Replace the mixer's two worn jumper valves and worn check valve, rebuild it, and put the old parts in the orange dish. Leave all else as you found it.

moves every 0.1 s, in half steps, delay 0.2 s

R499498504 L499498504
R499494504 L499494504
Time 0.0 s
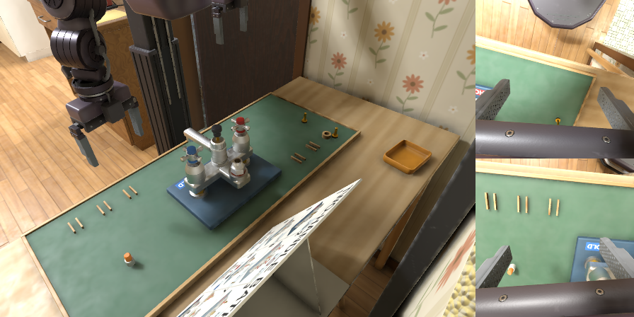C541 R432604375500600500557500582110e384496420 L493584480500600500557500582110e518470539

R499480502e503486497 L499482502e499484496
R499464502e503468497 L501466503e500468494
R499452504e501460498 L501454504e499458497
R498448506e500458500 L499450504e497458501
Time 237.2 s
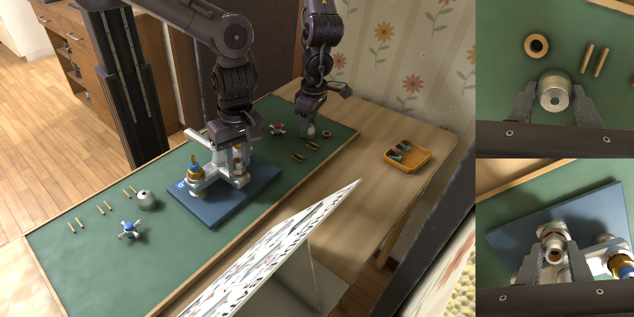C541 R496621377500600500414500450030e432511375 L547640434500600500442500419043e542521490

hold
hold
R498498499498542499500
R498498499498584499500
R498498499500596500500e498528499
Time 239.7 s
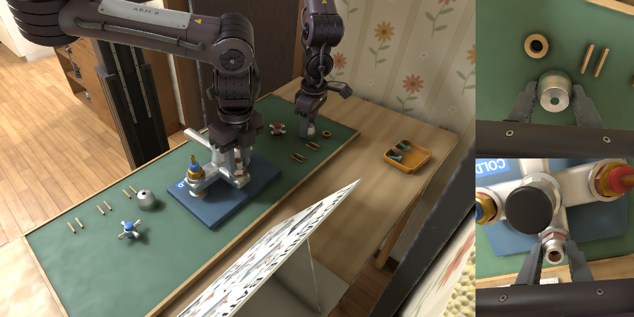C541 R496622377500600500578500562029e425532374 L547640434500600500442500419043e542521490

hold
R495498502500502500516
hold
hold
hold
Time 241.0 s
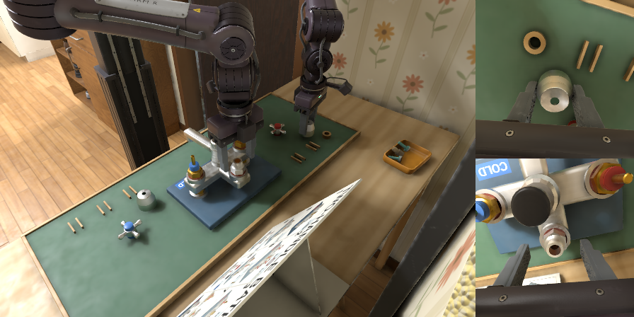C541 R496617376500600500580500560062e425528372 L546636433500600500442500418043e542519491

R427506430500494500500 L432440457
R418514437500494500500 L430442457
R412520454502494501500 L430444457
R408524478500494500500 L428448458e489482445
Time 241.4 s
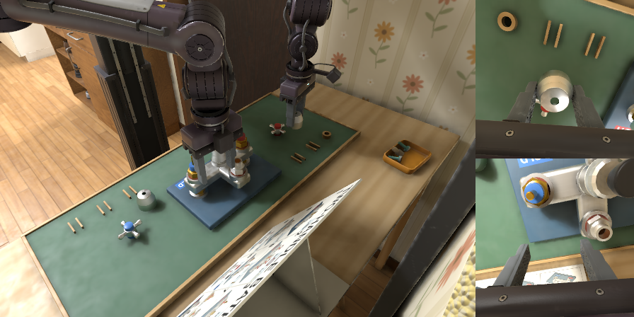C541 R483615363500600499578500563062e413523363 L533623425500600500442500419043e542515488

R405526499500494500500 L428448458
R407528518500494500500 L430454458
R414528533500494500500 L432458457
R427526538500494500500 L437466461
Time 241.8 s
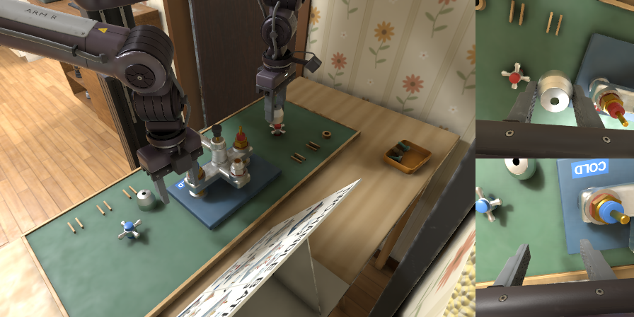C541 R463620357500600500575500567062e394525357 L518611415500600500442500418043e540511478

R438524538500494500500e458502498 L444474468e478482448
R451522536500494500500e468502500 L453482471e477474450
R462520529500494500500e476508502 L462490476e479484457
R471522524500494500500e483518507 L472502484
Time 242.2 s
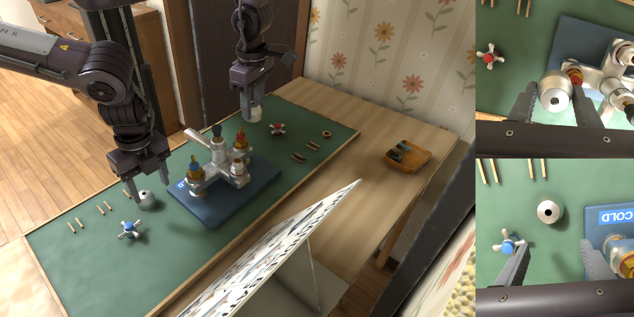C541 R446626364500600500571500570062e379526356 L504604406500600500442500418043e536508467

R482518515500496500500e489518507 L482510491
R491510507 L492508497
L499502502
hold
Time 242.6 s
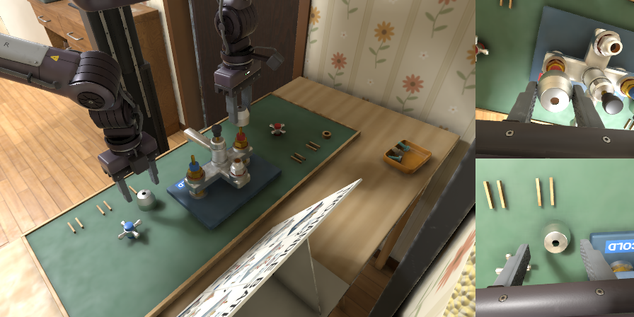C541 R440631369500600500568500573062e374529357 L497604402500600500442500419043e533507460

hold
hold
hold
R502498505 L501500504
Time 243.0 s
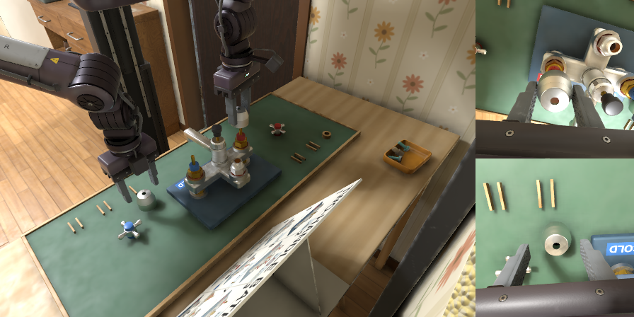C541 R440632369500600500568500573062e374529357 L497604402500600500442500419043e532507460

L502500505
hold
hold
L499498502
R499502502 L499500502
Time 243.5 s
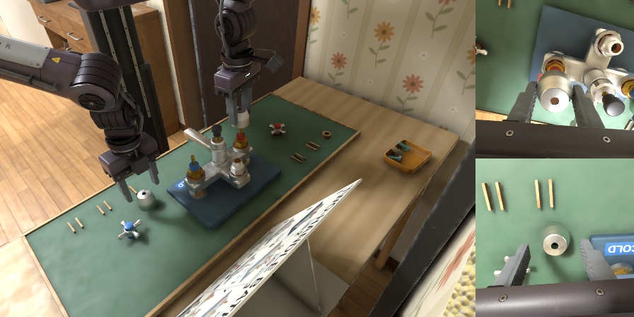C541 R440631370500600500568500573062e374530357 L497605402500600500442500419043e533507460

R499516502 L499516502
R499532502 L499534502
R499536504 L499542502
R499528504500500500460 L499542502
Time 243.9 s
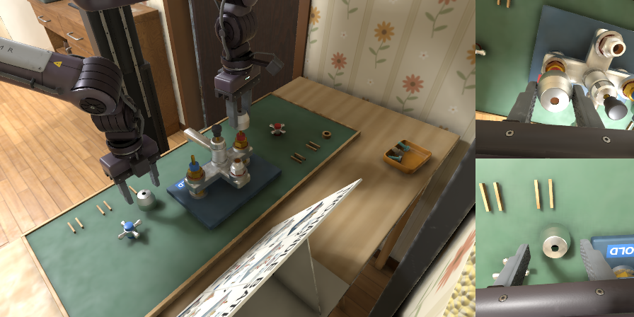C541 R440633370500600500568500573062e375530358 L497606402500600500442500419043e532508460

R501516503500500500460 L499540502
R499508502500500500460 L499538502
L499530504
R499500502498500499460 L499520502
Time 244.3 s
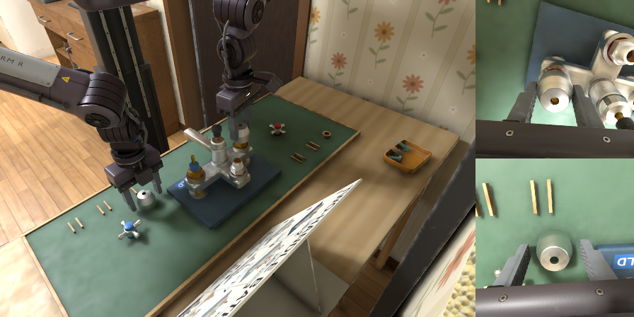C541 R440640370500600500568500573062e376533359 L498616402500600500442500419043e531513458

R501498503498500499460 L499510504
R499498502500500500490
R499498502500500500490
R499498502500500500490
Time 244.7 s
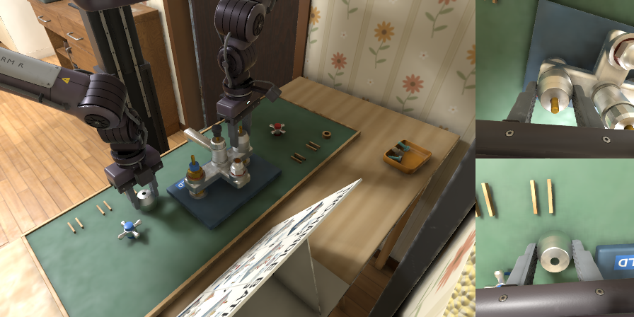C541 R440640370500600500568500573043e376534359 L497621402500600500442500419043e530516458

hold
hold
hold
hold
L501500503500500500519
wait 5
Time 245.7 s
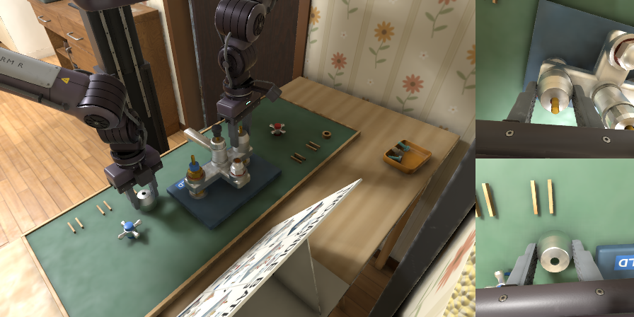C541 R440640370500600500568500573043e376534359 L497621402500600500442500419043e530516458

hold
hold
R501486503 L499484502
R501462503500498500500 L499460502
R505438504500494500500 L502440505500496500490
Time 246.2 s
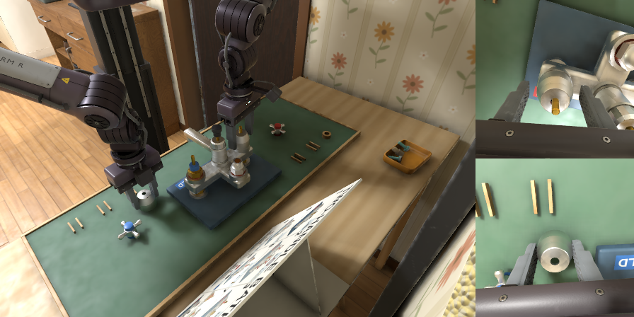C541 R440640370500600500568500573043e376534359 L498621402500600500442500419062e530516458

R511420506500492500500e507462487 L504430512500492500500
R523410506500490500500e519462488 L520440533500486500500
R539408509499488502500e536456487 L545468560500482500500e533478562
R554414515499488502500e562440488 L560500576500478500500e532492579
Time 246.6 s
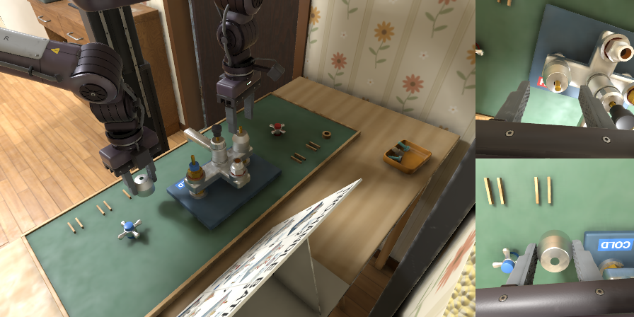C541 R442625370501600500565500576043e375528357 L498608403500600500446500416053e533511461

R566424517499488502500e575426492 L565528582500474500500e532508579
R569438516500488500500e578434500 L560546576499474502500
R567454513500488500500e571448508 L553556572500474500500
R562470511500490500500e570466512 L544556562502472501500
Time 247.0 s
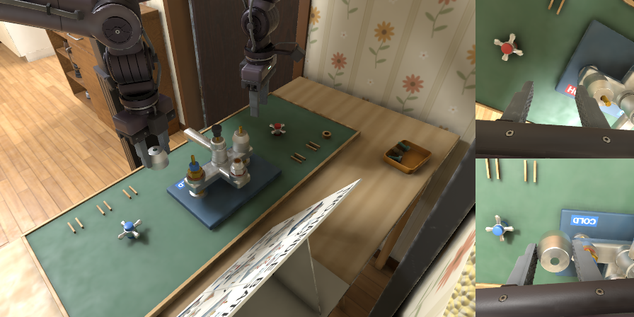C541 R453609372500600500558500581043e386515354 L510609417500600500459500409052e540508477

R554486510500490500500e562482516 L537554551500472500500
R542500508501490498500 L530552542501474498500
R528510505501490498500 L523546531501476498500
R513514505 L514540522500478500500
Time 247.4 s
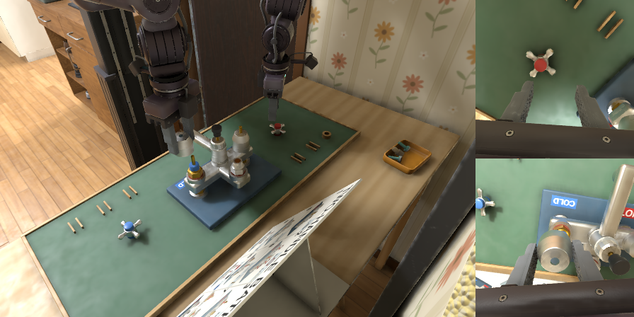C541 R468603375500600500550500586043e401507357 L522623432500600500482500402052e543514491

L508532513500480500500
L502520507500486500500
L499508502
L497500501
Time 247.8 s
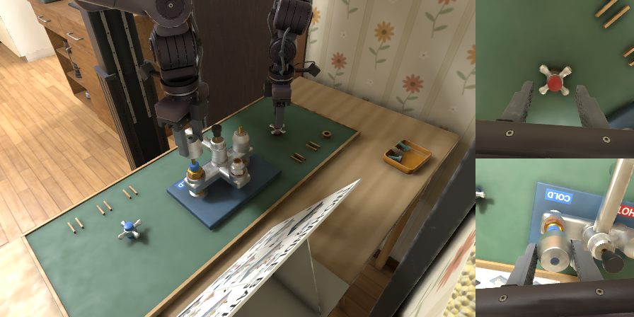C541 R471605375500600500547500588043e405508358 L525631436500600500497500400052e542518494

hold
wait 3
R496500499 L494498498
hold
R496498501
